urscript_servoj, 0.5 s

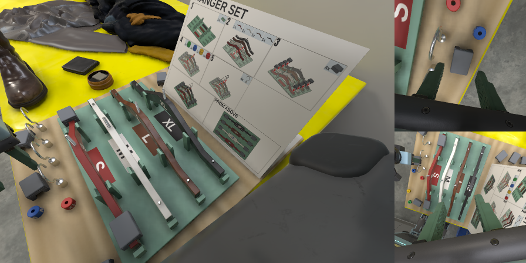R joints 166 17 -85 50 -65 114 9, 556 -139 458, 13 18 -97, 59 -81 -7, 46. L joints 137 37 -99 99 98 -87 74, 543 177 83, 0 1 -100, -23 97 1, 51. Torso joints 267. Base. Head -34 52. Camera 218 -42 410, 51 -34 -79, -56 -83 0
servoj([2.8997, 0.2929, -1.4767, 0.8768, -1.1261, 1.9889, 0.1496]) # right
rq_move(148) # right
servoj([2.3947, 0.6435, -1.7317, 1.7216, 1.7167, -1.5187, 1.2960]) # left
rq_move(138) # left
set_torso([0.267])
set_base([0.000, 0.000, 0.0000])
set_head([-0.5910, 0.9088])

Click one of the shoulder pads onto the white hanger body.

servoj([2.3662, 0.6442, -1.7405, 1.7237, 1.6910, -1.4965, 1.2979]) # left
set_base([0.000, 0.000, -0.0003])
